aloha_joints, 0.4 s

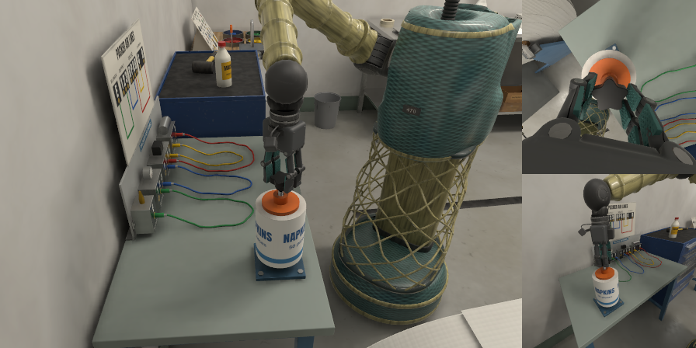R joints 126 18 49 80 -50 -73 -135, 851 -60 1078, 0 0 -100, -4 -100 0, 50. Torso joints 607. Base. Camera 1439 369 1577, -64 -53 -56, -64 77 0
[2.201, 0.316, 0.847, 1.403, -0.868, -1.269, -2.352, 0.44, 0.607, 0.000, 0.000, 0.000]

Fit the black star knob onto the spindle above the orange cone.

[2.188, 0.311, 0.842, 1.402, -0.875, -1.250, -2.350, 0.36, 0.607, 0.000, 0.000, 0.000]
